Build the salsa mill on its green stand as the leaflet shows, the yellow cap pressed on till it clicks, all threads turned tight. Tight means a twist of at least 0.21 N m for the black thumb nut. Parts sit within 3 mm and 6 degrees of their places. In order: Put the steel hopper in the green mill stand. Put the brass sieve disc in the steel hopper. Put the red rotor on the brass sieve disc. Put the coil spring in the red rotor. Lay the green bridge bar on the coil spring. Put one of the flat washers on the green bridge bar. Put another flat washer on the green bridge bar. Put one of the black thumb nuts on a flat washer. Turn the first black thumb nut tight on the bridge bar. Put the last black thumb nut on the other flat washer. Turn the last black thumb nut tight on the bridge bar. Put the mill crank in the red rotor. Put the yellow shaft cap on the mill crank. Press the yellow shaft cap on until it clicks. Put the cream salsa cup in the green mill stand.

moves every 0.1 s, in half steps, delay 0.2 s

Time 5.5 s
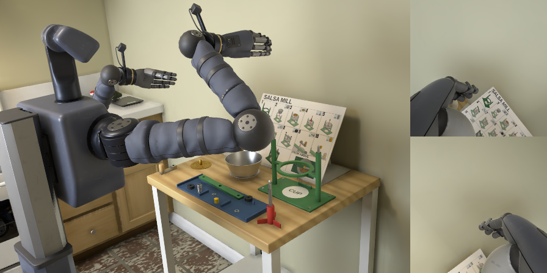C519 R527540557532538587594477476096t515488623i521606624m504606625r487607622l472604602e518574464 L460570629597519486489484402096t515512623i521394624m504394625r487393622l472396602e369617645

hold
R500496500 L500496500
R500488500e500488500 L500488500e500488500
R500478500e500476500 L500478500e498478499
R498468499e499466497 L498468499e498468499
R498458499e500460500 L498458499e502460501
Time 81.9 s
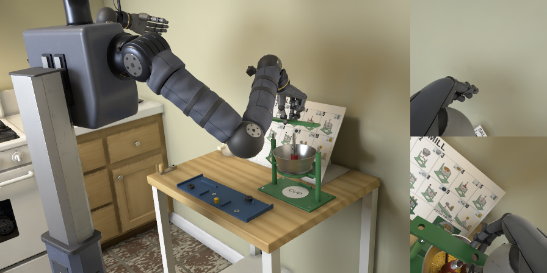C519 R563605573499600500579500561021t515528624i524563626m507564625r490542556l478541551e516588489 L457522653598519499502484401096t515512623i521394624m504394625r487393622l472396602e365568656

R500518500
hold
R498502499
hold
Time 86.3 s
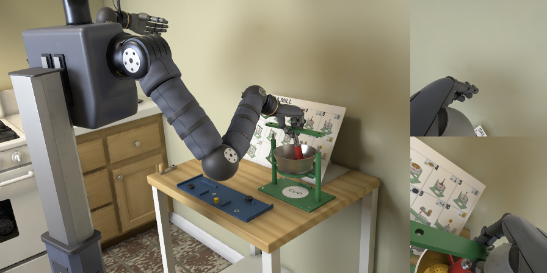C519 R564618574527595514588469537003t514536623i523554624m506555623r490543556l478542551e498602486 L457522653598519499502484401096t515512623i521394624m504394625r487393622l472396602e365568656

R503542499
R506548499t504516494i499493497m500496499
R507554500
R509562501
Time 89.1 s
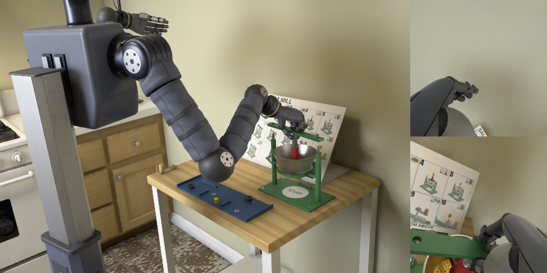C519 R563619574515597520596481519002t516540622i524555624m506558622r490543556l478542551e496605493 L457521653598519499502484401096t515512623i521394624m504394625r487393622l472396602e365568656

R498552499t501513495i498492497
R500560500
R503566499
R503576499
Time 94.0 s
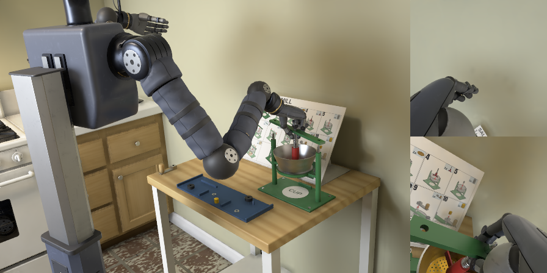C519 R564619572514598511595483528003t517539623i523555624m506557624r490543556l478542551e499603492 L457522653598519499502484401096t515512623i521394624m504394625r487393622l472396602e364568656

R500506500
R499508502498498499500
R499506502e505494496
R500506504494496501500
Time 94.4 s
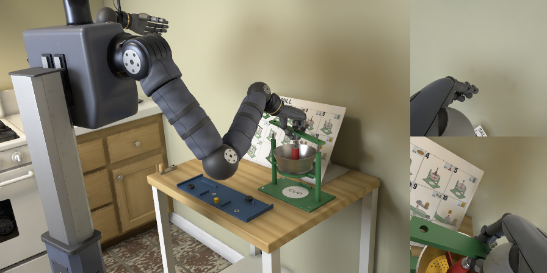C519 R564620572515598511594483529002t517539622i524555624m506557623r490543556l478542551e499603492 L457522653598519499502484401096t515512623i521394624m504394625r487393622l472396602e364568656

R499508506492492502500
hold
R501508503497498501500
hold
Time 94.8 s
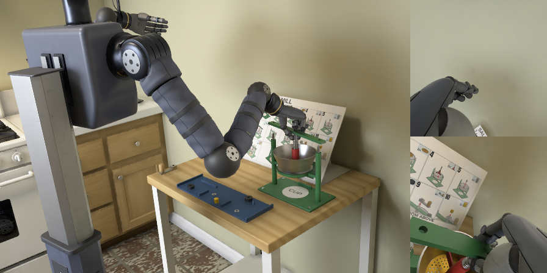C519 R564620573514599508593484533002t517540622i524555624m506557623r490543556l478542551e501602492 L457522653598519499502484401096t515512623i521394624m504394625r487393622l472396602e364568656

hold
R500504500
R499500502
R499498502
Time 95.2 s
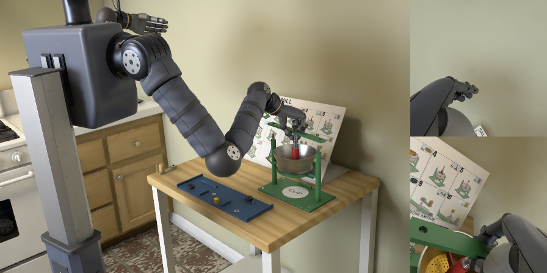C519 R564620573515599508593484533002t517540622i524555624m506557623r490543556l478542551e502602492 L457522653598519499502484401096t515512623i521394624m504394625r487393622l472396602e364568656

R499496502
R500494500
hold
hold
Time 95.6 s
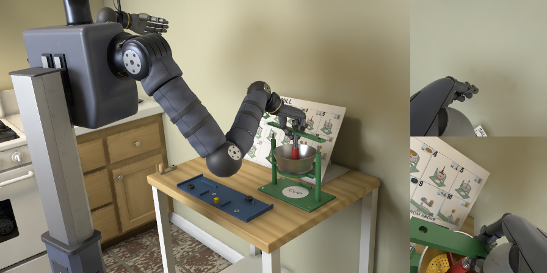C519 R564619574514599507593484533002t517540622i524555624m506557623r490543556l478542551e502602492 L457522653598519499502484401096t515512623i521394624m504394625r487393622l472396602e364568656

hold
hold
R501498503t497514495i499495499
hold
R499500502
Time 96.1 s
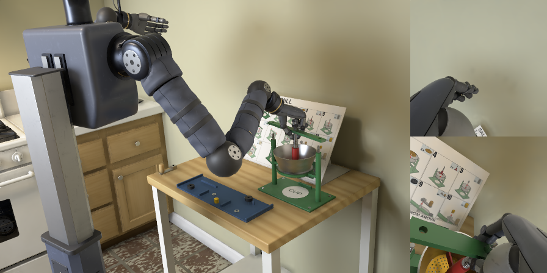C519 R564619574514599507593484533002t517540622i524555625m506557623r490543556l478542551e502602493 L457522653598519499502484401096t515512623i521394624m504394625r487393622l472396602e364568656

hold
R500502500
R500504500
R498506499
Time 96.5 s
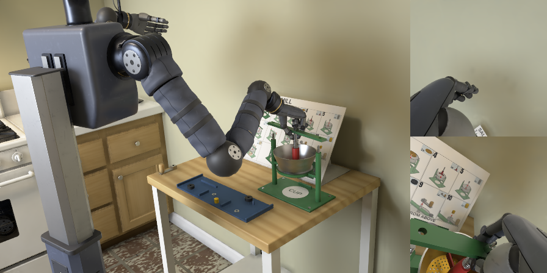C519 R564619574514599507593484533003t516539622i524556625m506557623r490543556l478542551e502602493 L457522653598519499502484401096t515512623i521394624m504394625r487393622l472396602e364568656

R498510499
R498512499
R498514499
hold
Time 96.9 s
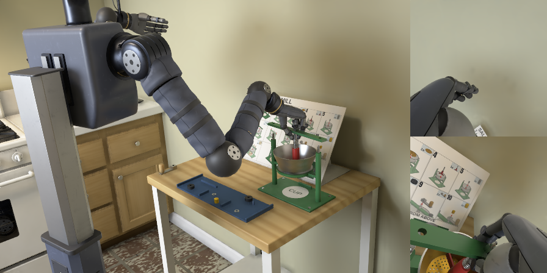C519 R564620574515599508593483533003t516539622i524556625m506557623r490543556l478542551e501602493 L457522653598519499502484401096t515512623i521394624m504394625r487393622l472396602e364568656

hold
R499510502
R500506504
R500502504
R501500503
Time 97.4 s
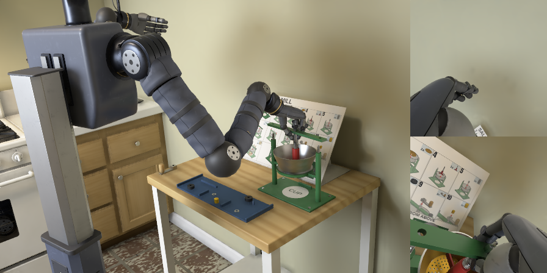C519 R564620574515599508593483533003t516539622i524556625m506558623r490543556l478542551e502602493 L457522653598519499502484401096t515512623i521394624m504394625r487393622l472396602e364568656

R500498500t499514494i498493497
R498496499
hold
hold
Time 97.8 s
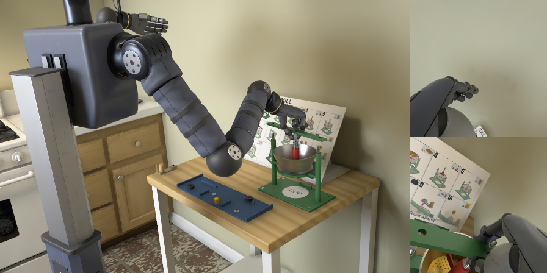C519 R564619574514599507593484533002t516539622i524555625m506558623r490543556l478542551e502602493 L457522653598519499502484401096t515512623i521394624m504394625r487393622l472396602e364568656

hold
hold
R500498500
hold
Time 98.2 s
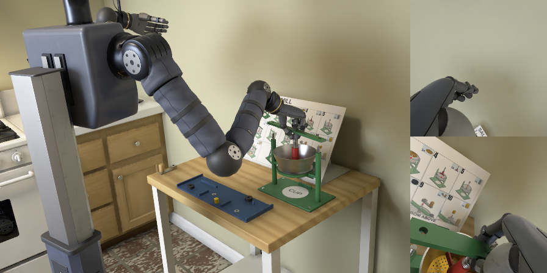C519 R564619574514599507593484533002t516540622i524555624m506558623r490543556l478542551e502602493 L457522653598519499502484401096t515512623i521394624m504394625r487393622l472396602e364568656

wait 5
Ri499495499
R497496501
hold
R497498501
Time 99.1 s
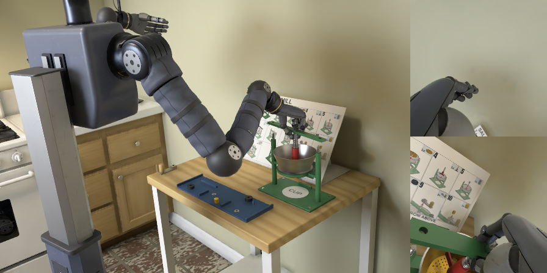C519 R564619574514599507593484533003t516540622i524556625m506558623r490543556l478542551e502602493 L457522653598519499502484401096t515512623i521394624m504394625r487393622l472396602e364568656

R498500499i498493497
R498502499
hold
R500502500
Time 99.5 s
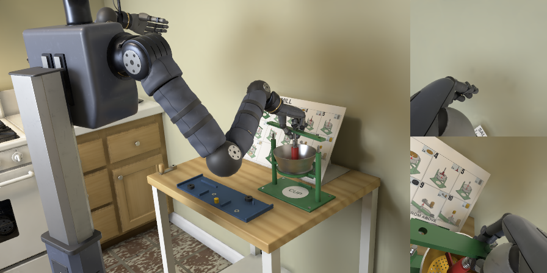C519 R564619574514599507593484533002t516540622i524555625m506558623r490543556l478542551e502602493 L457522653598519499502484401096t515512623i521394624m504394625r487393622l472396602e364568656

R500504500
R498504499
R498504499
R500504500
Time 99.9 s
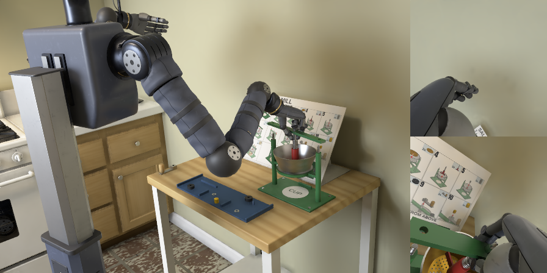C519 R564620574514599507593484533002t516540622i524555625m506558623r490543556l478542551e501602493 L457522653598519499502484401096t515512623i521394624m504394625r487393622l472396602e364568656

hold
hold
hold
R498498499500502500500
R498500496
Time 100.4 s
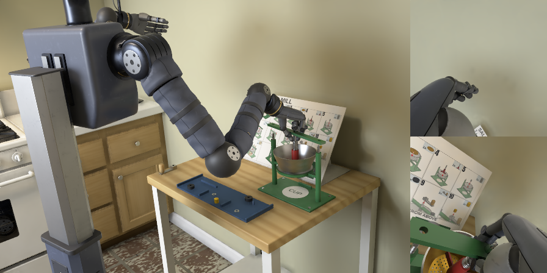C519 R564621574514599507593484533002t516540622i524555625m506558623r490543556l478542551e501602493 L457522653598519499502484401096t515512623i521394624m504394625r487393622l472396602e364568656

R498502496500502500500i499495499m500491496
R498502496500504500500
hold
hold
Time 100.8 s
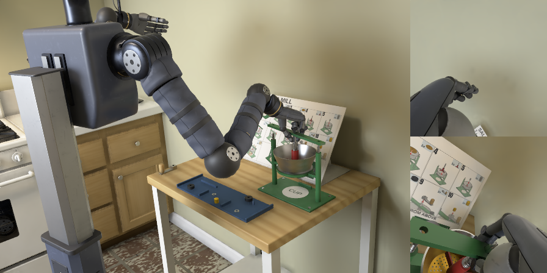C519 R563622574514599507594484531003t517540622i524556625m506558623r490543556l478542551e500603493 L457522653598519499502484401096t515512623i521394624m504394625r487393622l472396602e364568656

R498498499
hold
hold
R501502498
R501506498
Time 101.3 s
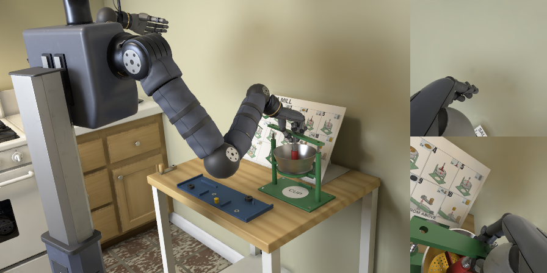C519 R563622574514599507594484531003t517540622i524556625m506558623r490543556l478542551e500603493 L457522653598519499502484401096t515512623i521394624m504394625r487393622l472396602e364568656

R500508500
R498510499
R498510499
R498510499
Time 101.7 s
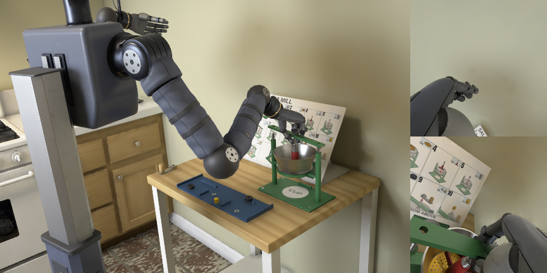C519 R563624573514599507594484531003t517540622i524556625m506558623r490543556l478542551e499603493 L457522653598519499502484401096t515512623i521394624m504394625r487393622l472396602e364568656

hold
Rt499513495i499493497m499491495
hold
hold
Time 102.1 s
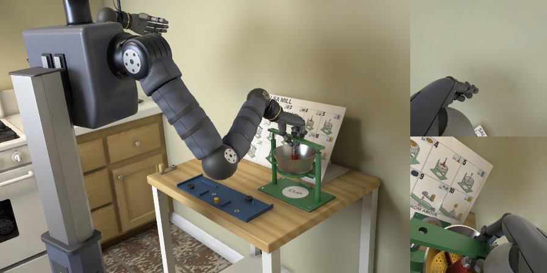C519 R563625573514599507594484531003t517540622i524556625m506558623r490543556l478542551e499604492 L457522653598519499502484401096t515512623i521394624m504394625r487393622l472396602e364568656

R500500500t500507497i499497499m500495498
Rt500499500i500501501m501500501
Rt500498500i500502501m501502501
Rt499498500i500503500m500503500
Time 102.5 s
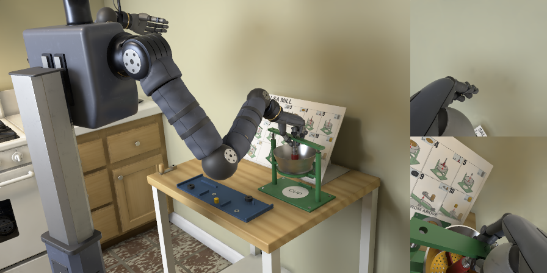C519 R563625573514599507594484531004t517539622i524556625m505557623r490543556l478542551e499604492 L457522653598519499502484401096t515512623i521394624m504394625r487393622l472396602e364568656

Rt499497500i500504500m500504500
Rt499491501i501511500m500509500r500499502l500499501
Rt499480502i500517500m500518501r500498504l501498505
Rt499477501m501521501r500499503l500498503
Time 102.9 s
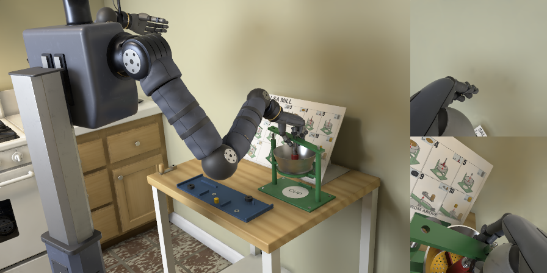C519 R563625573514599507594484531011t516535622i524560625m506561624r490543556l478542551e499604492 L457522653598519499502484401096t515512623i521394624m504394625r487393622l472396602e364568656

Rt499487501i499509500m501518500r500499506l501498506
Rt499497500m501504500
Rm500495500r500499505l501499504
hold
